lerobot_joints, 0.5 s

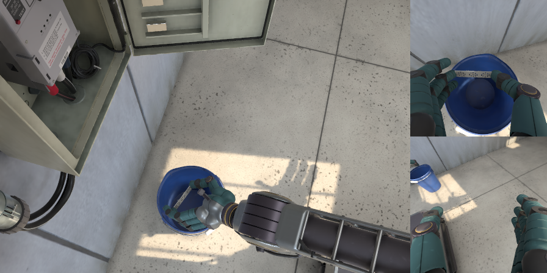R joints 59 93 33 90 -2 15 -27, 615 -63 501, 29 76 -58, 89 -44 -13, 202, tips 0 -119 232, 37 116 235, 0 116 235, -37 116 235. L joints 84 92 8 74 -7 -55 77, 239 874 336, 23 74 -63, 95 -30 0, 97, tips 0 49 231, 37 -88 235, 0 -77 236, -37 -77 235. Torso joints 69. Camera -97 719 1822, 37 10 -92, 28 -96 1
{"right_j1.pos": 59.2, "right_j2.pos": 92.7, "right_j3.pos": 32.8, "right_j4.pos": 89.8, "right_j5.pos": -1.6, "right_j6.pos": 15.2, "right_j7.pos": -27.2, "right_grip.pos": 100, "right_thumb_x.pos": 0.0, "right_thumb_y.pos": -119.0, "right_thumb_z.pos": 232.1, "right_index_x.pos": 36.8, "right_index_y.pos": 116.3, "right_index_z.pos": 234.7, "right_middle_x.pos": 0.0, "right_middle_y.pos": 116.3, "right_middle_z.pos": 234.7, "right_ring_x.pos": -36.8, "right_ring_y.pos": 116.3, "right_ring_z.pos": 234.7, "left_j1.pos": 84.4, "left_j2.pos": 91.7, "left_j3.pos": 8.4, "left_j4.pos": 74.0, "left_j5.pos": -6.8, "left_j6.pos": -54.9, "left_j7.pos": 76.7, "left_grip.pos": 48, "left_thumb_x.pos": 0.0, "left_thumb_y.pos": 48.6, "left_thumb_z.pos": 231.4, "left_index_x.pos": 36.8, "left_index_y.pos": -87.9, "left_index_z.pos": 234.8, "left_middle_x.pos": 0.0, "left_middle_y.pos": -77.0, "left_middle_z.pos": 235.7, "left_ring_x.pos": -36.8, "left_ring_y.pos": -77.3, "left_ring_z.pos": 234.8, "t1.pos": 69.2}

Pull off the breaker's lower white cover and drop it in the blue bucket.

{"right_j1.pos": 59.2, "right_j2.pos": 92.7, "right_j3.pos": 32.8, "right_j4.pos": 89.8, "right_j5.pos": -1.6, "right_j6.pos": 15.2, "right_j7.pos": -27.2, "right_grip.pos": 100, "right_thumb_x.pos": 0.0, "right_thumb_y.pos": -119.0, "right_thumb_z.pos": 232.1, "right_index_x.pos": 36.8, "right_index_y.pos": 116.3, "right_index_z.pos": 234.7, "right_middle_x.pos": 0.0, "right_middle_y.pos": 116.3, "right_middle_z.pos": 234.7, "right_ring_x.pos": -36.8, "right_ring_y.pos": 116.3, "right_ring_z.pos": 234.7, "left_j1.pos": 84.2, "left_j2.pos": 91.7, "left_j3.pos": 8.4, "left_j4.pos": 73.8, "left_j5.pos": -6.5, "left_j6.pos": -54.5, "left_j7.pos": 76.6, "left_grip.pos": 41, "left_thumb_x.pos": 0.0, "left_thumb_y.pos": 27.4, "left_thumb_z.pos": 226.3, "left_index_x.pos": 36.9, "left_index_y.pos": -88.3, "left_index_z.pos": 234.8, "left_middle_x.pos": 0.0, "left_middle_y.pos": -46.5, "left_middle_z.pos": 233.8, "left_ring_x.pos": -36.9, "left_ring_y.pos": -77.6, "left_ring_z.pos": 234.8, "t1.pos": 69.2}
